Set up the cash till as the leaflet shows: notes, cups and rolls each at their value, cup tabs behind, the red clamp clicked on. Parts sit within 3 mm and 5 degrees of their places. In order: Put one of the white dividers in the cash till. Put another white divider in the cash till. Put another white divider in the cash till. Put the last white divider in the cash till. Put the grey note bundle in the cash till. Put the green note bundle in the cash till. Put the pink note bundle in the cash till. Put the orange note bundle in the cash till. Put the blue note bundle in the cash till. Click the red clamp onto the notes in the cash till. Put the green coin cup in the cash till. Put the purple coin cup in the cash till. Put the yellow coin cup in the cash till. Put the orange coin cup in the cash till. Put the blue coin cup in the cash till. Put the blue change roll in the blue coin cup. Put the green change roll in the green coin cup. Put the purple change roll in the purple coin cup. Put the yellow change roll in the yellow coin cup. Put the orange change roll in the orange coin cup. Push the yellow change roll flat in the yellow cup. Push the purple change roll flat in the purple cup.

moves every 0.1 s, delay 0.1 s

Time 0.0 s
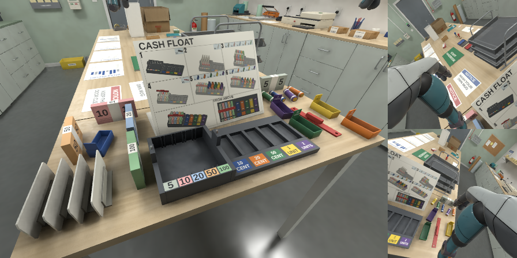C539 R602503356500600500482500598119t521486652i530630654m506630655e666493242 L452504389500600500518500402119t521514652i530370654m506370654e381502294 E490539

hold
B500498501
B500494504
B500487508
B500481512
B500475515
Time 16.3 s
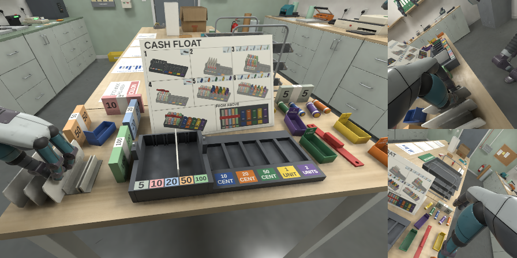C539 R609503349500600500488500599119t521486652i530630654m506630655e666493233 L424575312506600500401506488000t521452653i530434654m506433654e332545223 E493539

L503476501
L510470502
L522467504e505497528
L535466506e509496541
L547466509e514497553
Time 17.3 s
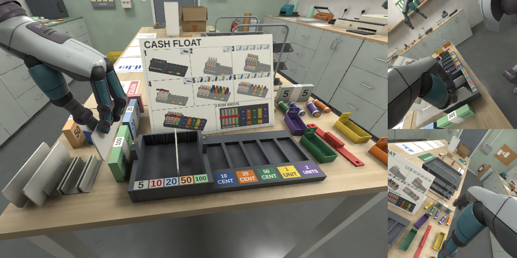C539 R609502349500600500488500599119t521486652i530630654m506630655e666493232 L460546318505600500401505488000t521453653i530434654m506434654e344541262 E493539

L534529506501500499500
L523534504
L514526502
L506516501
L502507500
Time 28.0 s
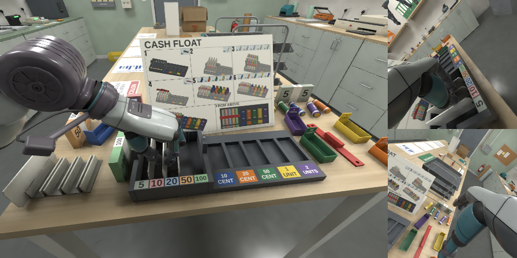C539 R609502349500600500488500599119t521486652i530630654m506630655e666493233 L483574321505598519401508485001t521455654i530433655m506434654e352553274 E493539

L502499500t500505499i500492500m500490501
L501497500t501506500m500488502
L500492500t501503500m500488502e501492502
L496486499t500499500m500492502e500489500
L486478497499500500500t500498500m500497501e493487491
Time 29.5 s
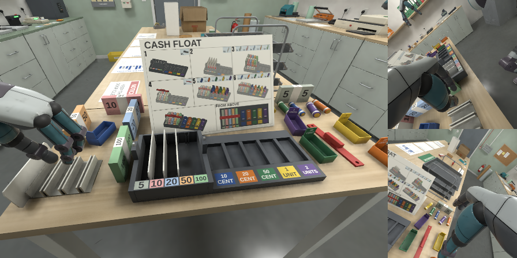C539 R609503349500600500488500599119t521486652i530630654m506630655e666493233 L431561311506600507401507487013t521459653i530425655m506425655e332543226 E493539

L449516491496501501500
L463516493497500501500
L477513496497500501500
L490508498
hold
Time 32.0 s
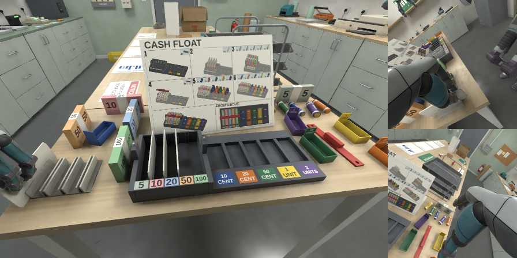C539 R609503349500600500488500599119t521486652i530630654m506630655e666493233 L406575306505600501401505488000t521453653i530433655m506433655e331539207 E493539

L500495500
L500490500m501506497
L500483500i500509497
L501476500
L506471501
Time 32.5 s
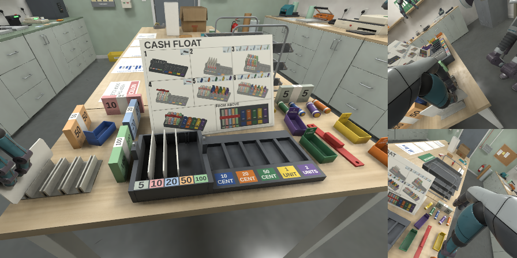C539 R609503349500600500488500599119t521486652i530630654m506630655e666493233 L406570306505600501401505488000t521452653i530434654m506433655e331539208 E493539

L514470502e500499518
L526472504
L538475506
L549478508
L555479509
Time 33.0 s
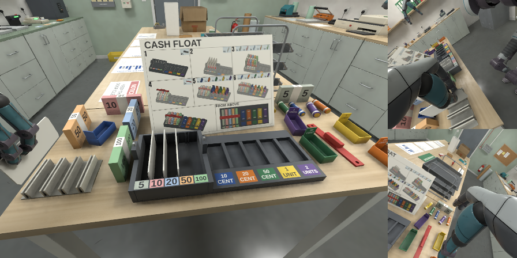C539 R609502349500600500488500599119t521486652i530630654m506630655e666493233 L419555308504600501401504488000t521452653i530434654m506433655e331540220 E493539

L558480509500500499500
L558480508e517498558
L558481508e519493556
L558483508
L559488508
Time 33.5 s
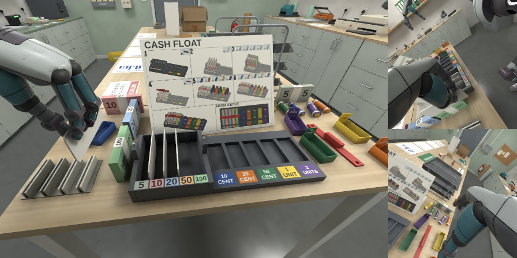C539 R609503349500600500488500599119t521486652i530630654m506630655e666493233 L450544313504600501401504488000t521452653i530434654m506433655e339541251 E493539

L559495509e529494553
L559502510500500499500e530494549
L558508509e532497546
L555517508e531503540
L550525508e527509533
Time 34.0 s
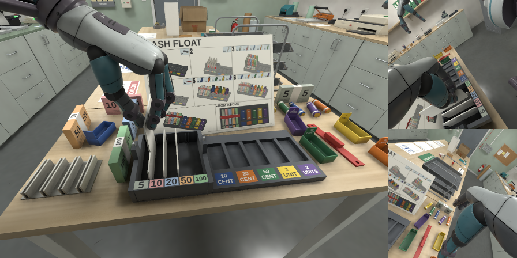C539 R609502349500600500488500599119t521486652i530630654m506630655e666493232 L482544317504600500401504488000t521452653i530434654m506433655e356537280 E493539

L539530506e520512523
L528532505
L516526503
L507518502
L502509501
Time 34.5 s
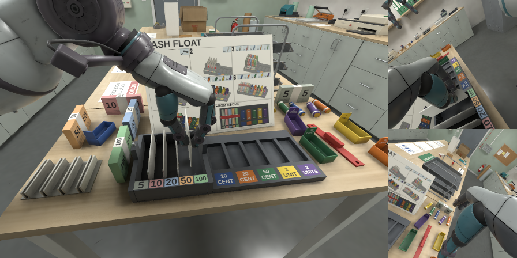C539 R609503349500600500488500599119t521486652i530630654m506630655e666493232 L499558320504600500401504488000t521452653i530434654m506433655e367542293 E493539

hold
hold
hold
L500505500501500500500
L500510499502500500500
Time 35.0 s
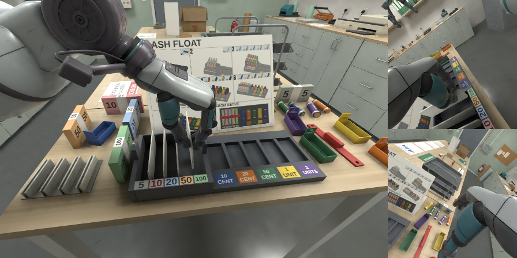C539 R609503349500600500488500599119t521486652i530630654m506630655e666493233 L499560320505600501401505488000t521452653i530434654m506433655e367544292 E493539

L500518499
L500523500501500500500
L500525501e496511495
L500524500
L500517500
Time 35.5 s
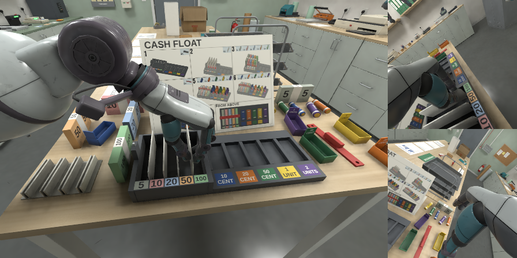C539 R609503349500600500488500599119t521486652i530630654m506630655e666493232 L499571320505600503401505488000t521452653i530434654m506433655e366549291 E493539

L500510500
L500504500
hold
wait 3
R502501500
R505501500 Lt502487496
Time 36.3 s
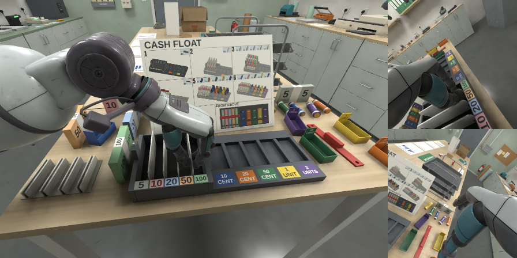C539 R609503349500600500488500599119t521486652i530630654m506630655e666493233 L499575320505600503401505488000t521452653i530434654m506433654e365552290 E493539

R508502500500500501500e502504498
R510504500e502505498
R512504499499499501500e503508497
R514505499499499502500e504510497
R516506500e505512496
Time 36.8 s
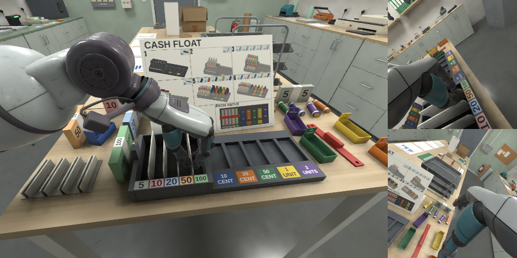C539 R614504349499600499488501599119t521486652i530630654m506630655e667496232 L499575320505600503401505488000t522452653i530434654m506433654e365552290 E493539

R517508500500499502500e505512496
R518510501499498502500e505514497
R520511501499498502500e505515498
R520513501499498502500e505517498
R520513501499497502500e505518499
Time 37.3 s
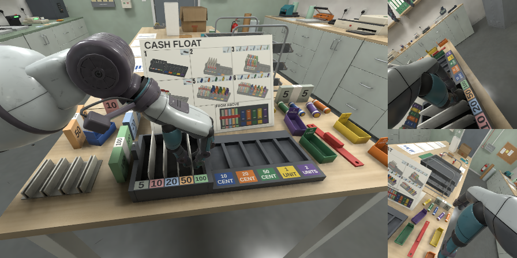C539 R623509349494600498485501599119t521486652i530630654m506630655e670504230 L499575320505600503401505488000t522452653i530434654m506433654e365552290 E493539

R520516502499497503500e505519500
R519518503499496503500e505520500
R518519504499496503500e504520503
R517520505499495502500e503520506
R515522506499494503500e503521506
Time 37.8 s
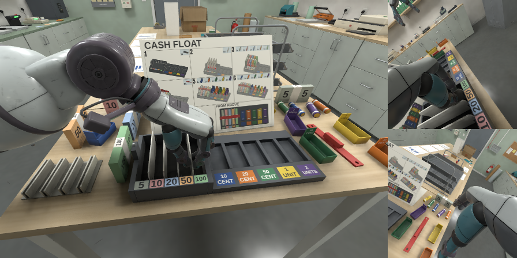C539 R633517351489599497478501598119t521486652i530630654m506630655e673515231 L499575320505600503401505488000t522452653i530434654m506433654e365552290 E493539

R512523508499494503500e502521509
R510523509500494503500e502523509
R507525510500493502500e501523513
R505523512500492502500e500521516
R501525514499491502500e498523519
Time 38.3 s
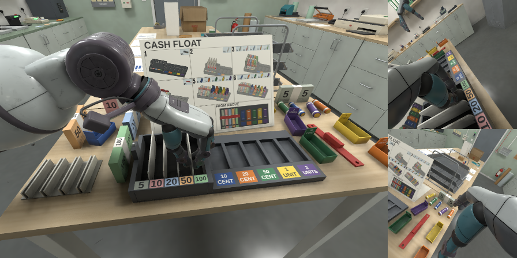C539 R639529355484599495467500594119t521486652i530630654m506630655e674527235 L499575320505600503401505488000t522452653i530434654m506433654e365552290 E493539

R498523515500491502500
R496523516501490502500e497519520
R493521517501490501500e496517521 Le500498500
R491519518501490501500e495515524
R487518520501488501500e494512527
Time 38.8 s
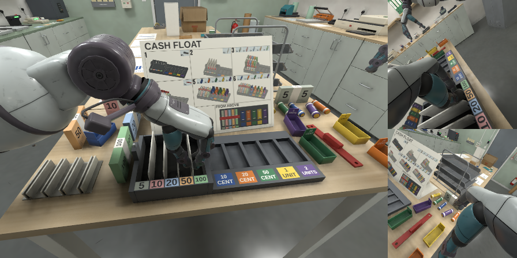C539 R638542363481598492452498588119t521486652i530630654m506630655e673538245 L499575320505600503401505488000t522452653i530434654m506433654e365552290 E493539

R484517522502488500500e492511529
R483515521502488499500e492507526
R483514520502489499500e492505524
R483509519502489499500e491503524
R482508519502489499500e490501526
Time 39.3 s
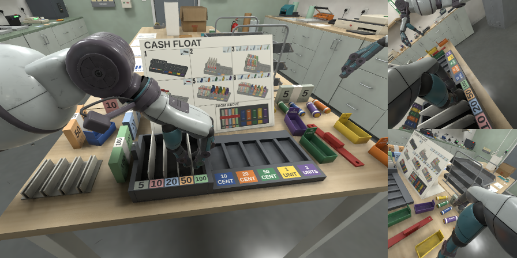C539 R630549373483598491434496575119t521486652i530630654m506630655e669542259 L499574320505600503401505488000t522452653i530434654m506433654e365551290 E493539

R482506519503490499500e491498522
R481505518503490498500e490498523
R482502517503490497500e490496521
R482500516503491497500e490494521
R484499514502492497500e491492517
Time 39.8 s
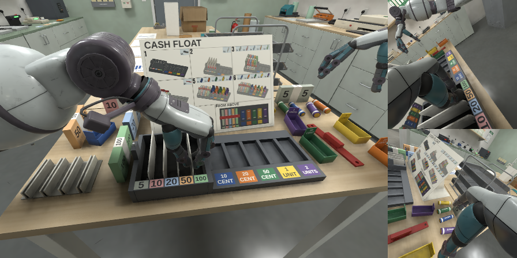C539 R621553383488599492420495560119t521486652i530630654m506630655e663542272 L499575320505600503401505488000t522452653i530434654m506433654e365551290 E493539

R484499513502492498500e491492516
R486497513503492498500e491492516
R486497512503493497500e491491516
R488497511502494497500e492491512
R489496509502494497500e492490513
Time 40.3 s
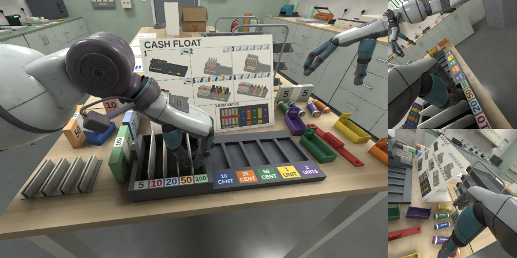C539 R614552390493600495413496548119t521486652i530630654m506630655e658537281 L499575320505600503401505488000t522452653i530434654m506433654e365551290 E493539

R491495508502495497500e493493510
R491496507502495498500e494494508
R493497506502496498500e495494507
R494497505501497498500e495493507
R496497504501497499500e496494506
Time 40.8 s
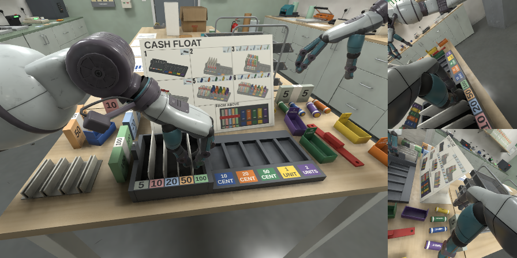C539 R608550395498600498408499539119t521486652i530630654m506630655e655533287 L499575320505600503401505488000t522452653i530434654m506433654e365551290 E493539

R497498503501498499500e498496502
R498499502
R499498501
hold
hold
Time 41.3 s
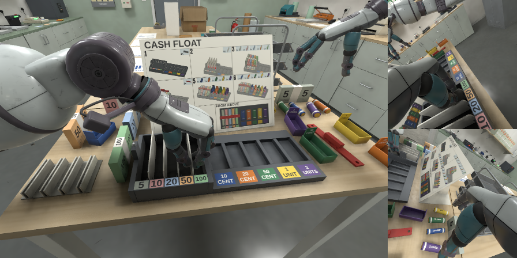C539 R607549396500600499407500536119t521486652i530630654m506630655e653531288 L499575320505600503401505488000t522452653i530434654m506433654e365551290 E493539

hold
Rt500499500i500502500
Rt500492497i500510496m500505498
Rt500482491i500519489m500514492
Rt502475483i500524482m500523483
Rt501478483i500520482m500523481
Rt497487487i500513487
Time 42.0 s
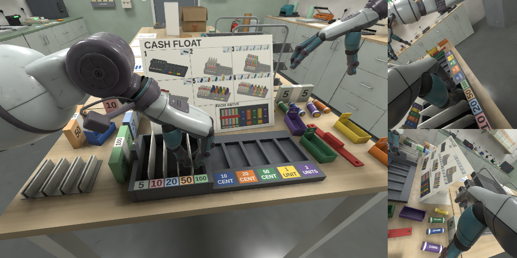C539 R607549396500600500407500536119t522469643i530647644m506644646e653531288 L499575320505600503401505488000t522452653i530434654m506433654e365551290 E493539

Rt499493492m500508493
Rt500498497
hold
R500503502500498500500t500504502i500496504m500496504 L500501500t501493498i499505498m500503499
R500508508500495500500t500507506i500492507m500492507 Lt500499500i500501500m500501500
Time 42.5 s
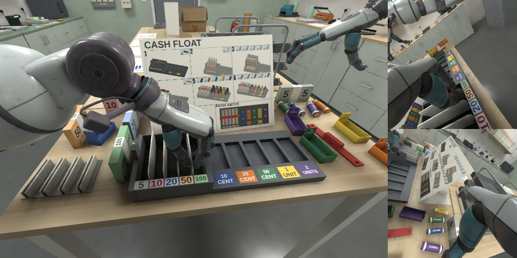C539 R607549396500600500407500536119t521455630i530660631m506660632e653531288 L499575320505600503401505488000t522452653i530434654m506433654e365551290 E493539

R499516516500490500500t500509509i500489509m500489509 Lt500501500i500499500m500499500
R498525526501483501500t500511509i500494505m500494505
R498532533501479501500t500504504i500495504m500495504 L501501501t500501500i500499500m500499500
R498534536500477501500t500502502i500496504m500496504 L501500501i500499500m500499500
R498530531500480500500m500497503 L501498501t500504500i500495500m500495500
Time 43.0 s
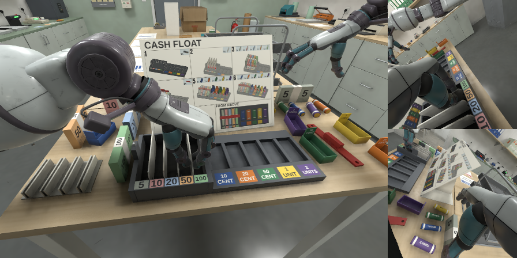C539 R606558406498600501401498513119t521467640i530649640m506650641e643534301 L499575320505600503401505488002t521454653i530432655m506432655e365551290 E493539

R498522522500486499500t500501501 L500497500t500506500i500494500m500494500
R499512512500491499500t500502500 L499494499t500505500
Rt500499499i500499500m500499500 L498490498t500501500
R501500501t500503502i500496502m500497501 L493484498
Rt500501501i500500499m500499500 L484478496
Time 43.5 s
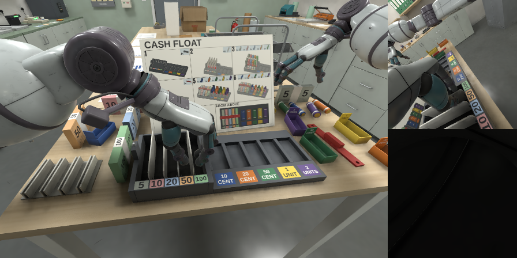C539 R606569416496600499401496489119t522469642i530646643m506647644e625534317 L499572320505600503401505488013t521460653i530426655m506426655e366550290 E493539

Ri500501500m500501500 L471475494500500501500
Rt500500499i500502499 L456478491
L446483489499500501500e466490457
L440488487498500502500e464492450
L438490487e465496445
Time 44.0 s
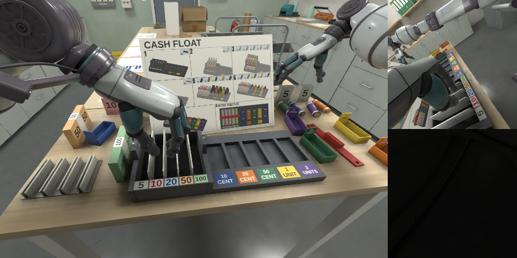C539 R606569417497600500401497489119t521470642i530645643m506646644e625534317 L481561316504600503401504488012t521458653i530426655m506426655e354545277 E493539

L437492487498500502500e468497443
R500500500e502496498 L437493488e473495442
Re502496498 L437493488498500502500e477493442
L439493487e482492445
L444493488499500502500e486493450
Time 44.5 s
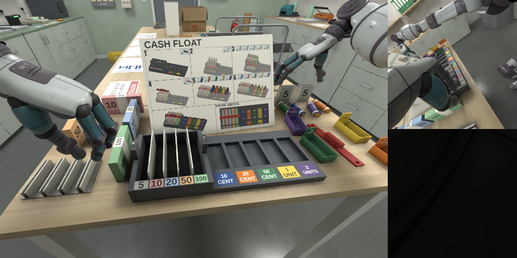C539 R606568416497600500401497490119t521470642i530646643m506646644e625533316 L448556309502600502401502488012t521458653i530426655m506426655e337542245 E493539

L454494491499500502500e491492461
L467496494499500502500
L481498497
L492500499
L498500500499500501500
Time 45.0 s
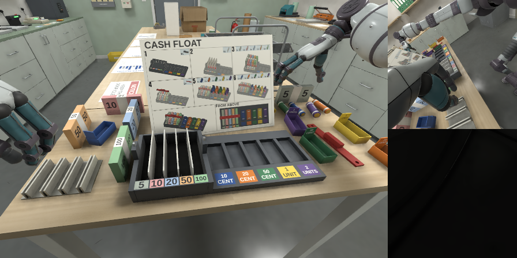C539 R606569417497600500401497490119t521470642i530646643m506646644e625533317 L426553305500600501401501488012t521458653i530426655m506426655e332539226 E493539

L500500501
hold
hold
R500506500
R500512500
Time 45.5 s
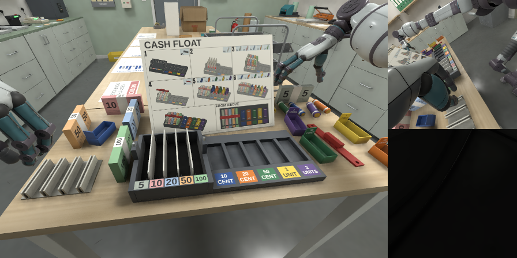C539 R606569417497600500401497490119t521470642i530646643m506646644e625533317 L426553305500600500401500488012t521458653i530426655m506426655e332539226 E493539

R500515500
R500513500
R500507500
hold
hold
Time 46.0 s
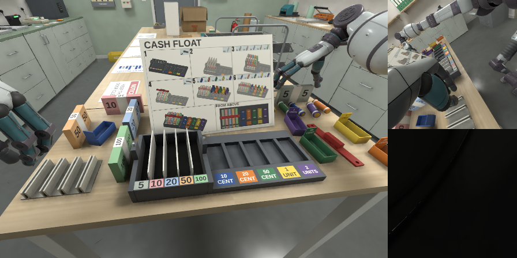C539 R606575417497600500401497490119t521470642i530646643m506646644e626536316 L426553305500600500401500488012t521458653i530426655m506426655e332539226 E493539

hold
Rt500501501i500499501m500498501
Rt500505504i500495504m500494504
Rt500508506i500492506m500491506
Rt500510506i500494504m500495504
Ri500494504m500495503
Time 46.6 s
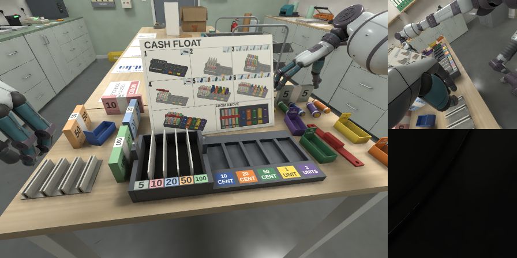C539 R606574417497600500401497490119t521475646i530641647m506641648e626536316 L426553305500600500401500488012t521458653i530426655m506426655e332539226 E493539

Rt500498499i500498501m500499500
Rt500498498i500494502m500498500
R500501500t500504500i500491503m500497500
R500500500t500510502i500491503m500496501
R500496499i500494502
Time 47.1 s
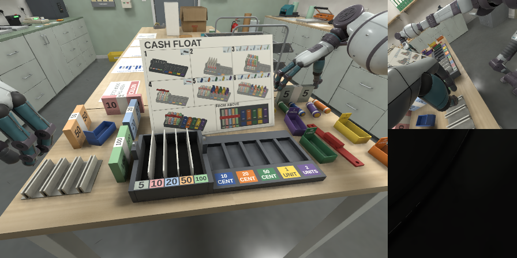C539 R606574417497600500401497490119t521478647i530635650m506636650e626536316 L426553305500600500401500488012t521458653i530426655m506426655e332539226 E493539

R500490498500501499500t500510503i500491503m500495502
R500478493500502500500
R499469485500503500500i499489504m500494502
R498464473501506501500e535493471
R496466461501508501500e545496460
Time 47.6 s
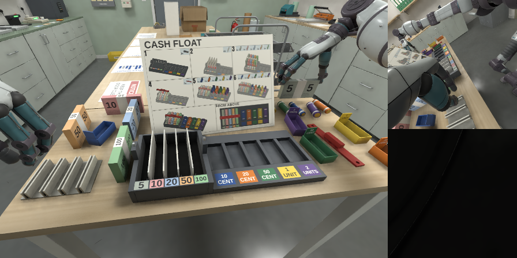C539 R605565412498600500400498493119t522482649i531637650m505636651e630534313 L426554305500600500401500488012t521458653i530426655m506426655e332539226 E493539

R493472450500511501500e550499449
R488477444500512502500
R484482441500513503500
R479485442500514503500
R474488443499515503500
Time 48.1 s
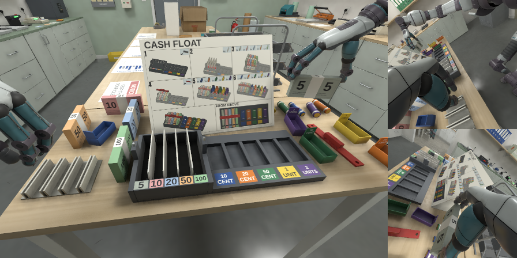C539 R599552384498600502401497515119t522482649i531638649m505635652e655534286 L426553305500600500401500488012t521458653i530426655m506426655e332539226 E493539

R469490445499514503500e526498451
R465491447500514503500
R461493449500515503500t498507501m502495501
R457495452500515502500
R454496456500515502500
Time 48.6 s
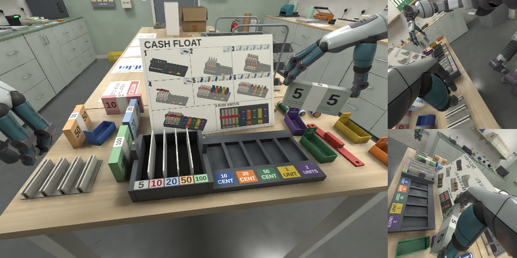C539 R581547356496600504409495542119t522482649i531638649m505635652e668534262 L426553305500600500401500488012t521458653i530426655m506426655e332539226 E493539

R451495459501514502500
R449495462501514502500
R446495465501515502500e496494511
R444495468501515502500e491491524
R442495472501514502500e485487536
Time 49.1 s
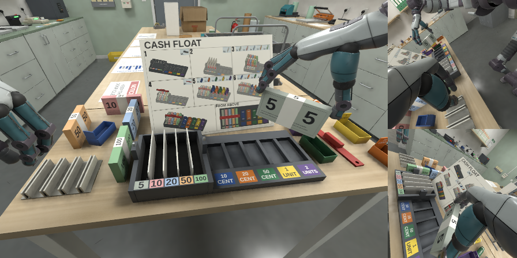C539 R554545335496600507425492565119t521482648i531638650m506635652e668533259 L426554305500600500401500488012t521458653i530426655m506426655e332540226 E493539

R440496475500514501500e476482548
R439496479500515501500i497487504
R438496482501515501500
R440497486502514501500e448472566
R443500489501514500500e441469563
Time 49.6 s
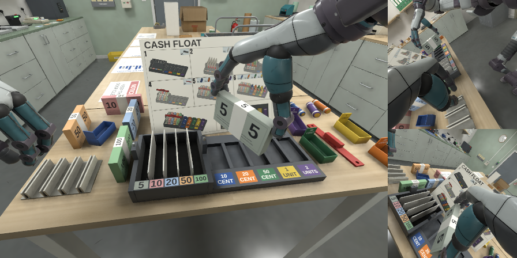C539 R522543323497600509445490583119t521482648i530638649m505635652e653523287 L426553305499600500401499488012t521458653i530426655m506426655e332539226 E493539

R445502493501514500500e436465556
R444504497502513500500e431465550
R444505500502513500500e427459540
R443507503501514500500e423455531
R445508506501514500500e426458523
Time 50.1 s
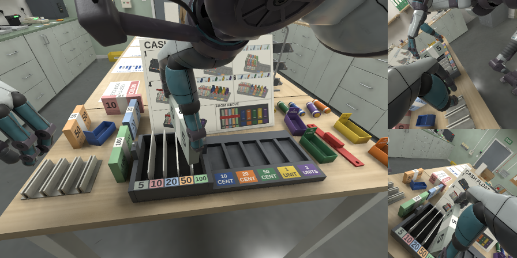C539 R492545321499599512469489594119t521482648i530638649m505635652e618504315 L426554305499600500401499488012t521458653i530426655m506426655e332539226 E493539

R451511508502513500500e431472519
R460512509502511500500e442487516
R474512507501507501500e463498511
R487509505501504501500e479502506 L501500500
R496505502e492500502
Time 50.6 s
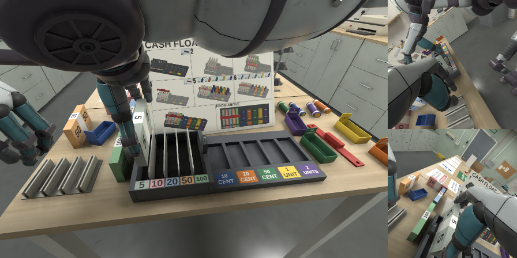C539 R471551325502599513487487598119t521482648i530638649m505635652e585491325 L426554305500600500401500488012t521458653i530426655m506426655e333539226 E493539

Re500499500
hold
Rm503496500
R500502500
R499509500500499500500
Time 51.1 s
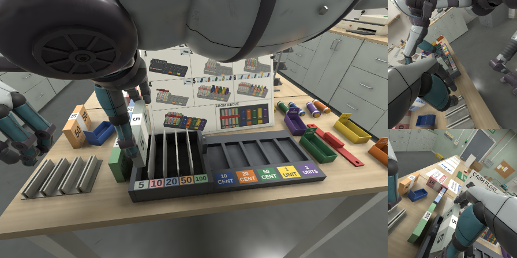C539 R471552325501599514488486598119t521482648i530638649m506635651e583491326 L426554305500600500401500488012t521458653i530426655m506426655e332539226 E493539

R499516499
R500521499500499501500
R500521499
R500514498
R500508497499500500500
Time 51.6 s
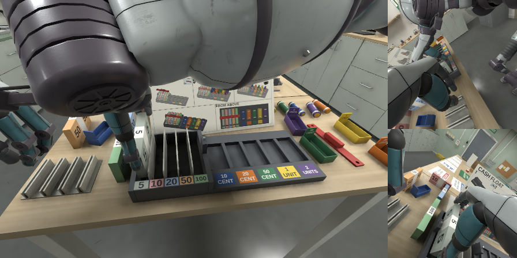C539 R470561325500599514487486598119t521482648i530638649m506635651e582497328 L426554305500600500401500488012t521458653i530426655m506426655e332539226 E493539

R500509499497500499500
R500513502496500499500e500506502
R500517505494500499500e503510503
R500517506493500499500t500506501i497487504m502495501e503512503
R500513505495500500500
